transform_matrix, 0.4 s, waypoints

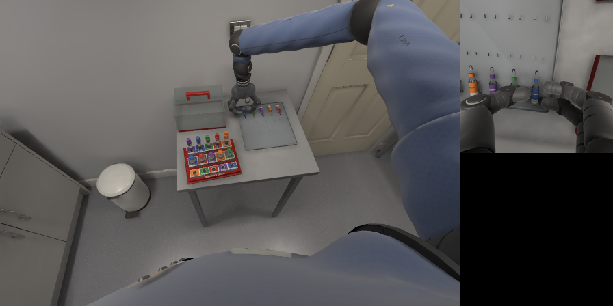R 869 -192 878, -1 -8 -100, 0 100 -8, 20, tips 0 -22 159, 15 20 160, -15 20 160. Base. Head -8 57. Camera 128 -15 1679, 53 -7 -84, -14 -99 0
matrix: -1.000 0.004 -0.009 0.869 0.005 0.996 -0.084 -0.192 0.009 -0.084 -0.996 0.878; gripper: 0.020; thumb: 0.000 -0.022 0.159; index: 0.015 0.020 0.160; middle: -0.015 0.020 0.160
base: 0.000 0.000 0.000
head: -0.142 1.000

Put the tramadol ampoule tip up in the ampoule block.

matrix: -1.000 0.004 -0.009 0.866 0.005 0.996 -0.084 -0.194 0.009 -0.084 -0.996 0.867; index: 0.015 0.021 0.160; middle: -0.015 0.021 0.160
head: -0.142 0.997
